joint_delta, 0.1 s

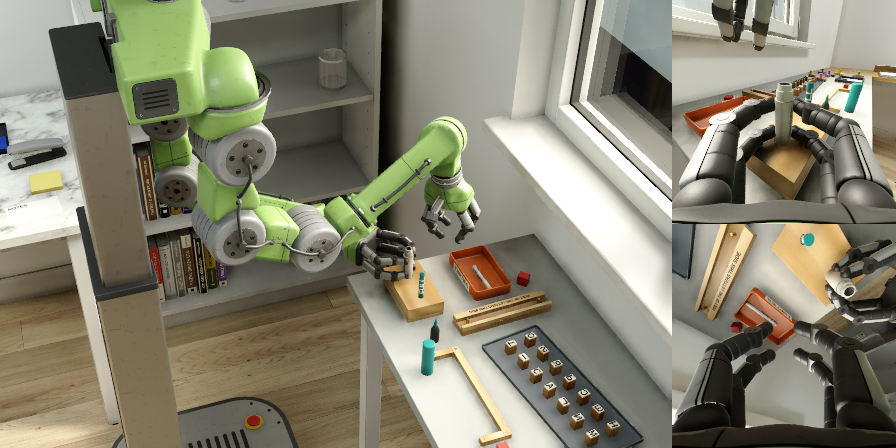R joints -10 -7 55 71 134 136 7, 542 -98 159, 21 12 -97, -69 73 -6, 22, tips 18 -19 147, 18 19 147, -18 19 147, -18 -19 147. L joints -15 -16 6 82 124 -51 -14, 456 -68 67, 57 -82 0, -82 -57 0, 12, tips 18 14 145, 18 -14 146, -18 -15 146, -18 14 145. Torso joints 726. Base. Camera -183 -1490 1382, 25 75 -61, 95 -33 -1

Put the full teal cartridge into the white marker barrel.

R505416490625479494678501t500500500i500500500m500500500r500500500 L500500500500499502500488t500471483i501542472m499542473r501458470 B500500500
